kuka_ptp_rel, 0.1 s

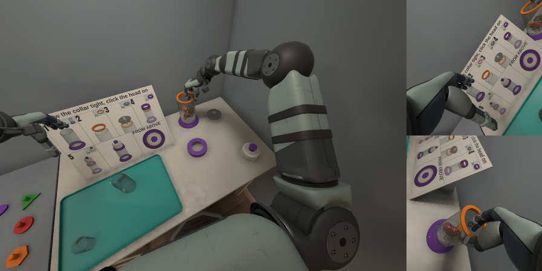R joints 126 14 11 68 -17 -35 -43, 648 -159 179, 1 1 -100, 68 74 1, 21, tips 13 23 105, 20 56 106, 5 56 105, -9 33 55. L joints 162 54 47 118 69 -11 -31, 462 280 299, 0 -1 -100, -100 0 0, 81, tips 13 10 103, 18 -89 104, 3 -89 105, -11 -90 102. Torso joints 668. Base. Head -20 54. Camera 123 -24 612, 55 -20 -81, -34 -94 0

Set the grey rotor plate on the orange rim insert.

R: PTP_REL {A1 0.39, A2 0.00, A3 0.04, A4 -0.11, A5 0.04, A6 -0.46, A7 0.19}
R: GRIP(22.6)
